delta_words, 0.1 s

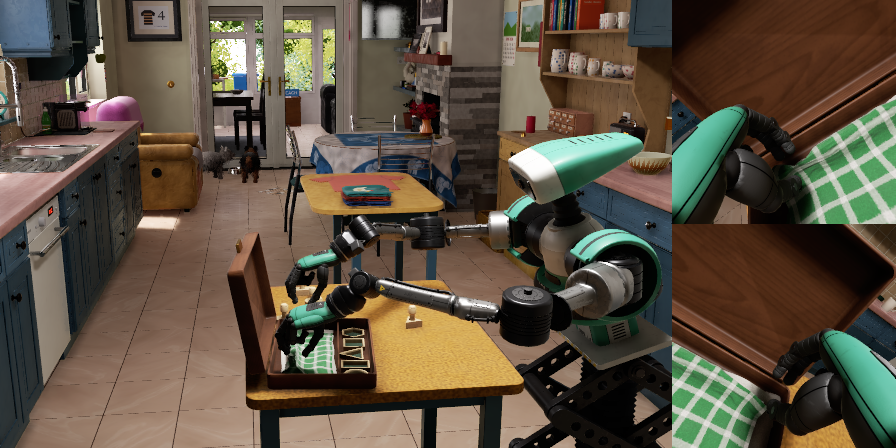R -81 610 1704, -25 96 -11, -97 -25 -2, 23, tips 15 28 124, 24 66 125, 6 66 126, -10 40 65, -21 39 59. L -88 654 1505, -25 96 10, 97 26 -2, 25, tips 15 -27 124, 24 -67 126, 6 -67 126, -10 -41 64, -22 -40 57. Base. Camera 714, 0 24 97, 100 0 0

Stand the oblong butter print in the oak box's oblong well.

R right 4 up 26 away 36 tipaway 1 ccw 2 tipright 2 open 1t500500500i500501500m500500500r500500501l500500500 L right 14 up 45 near 1 tipaway 0 open 1t500500500i500500499m500500500r500500502l500500501 B500500500
